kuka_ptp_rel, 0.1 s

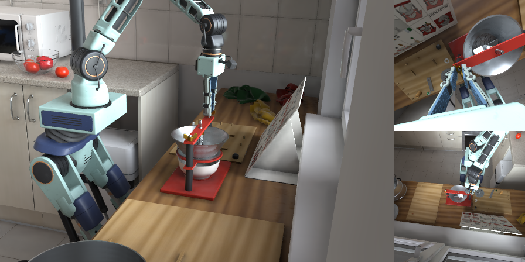R joints -50 32 -67 107 34 64 -20, 474 -11 207, 0 0 -100, -18 -98 0, 17. Torso joints 346. Base. Camera 793 -1444 663, -23 91 -34, 97 26 3

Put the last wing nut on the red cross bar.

PTP_REL {A1 -0.77, A2 1.41, A3 -1.76, A4 -0.08, A5 1.61, A6 1.05, A7 8.67}
GRIP(10.4)
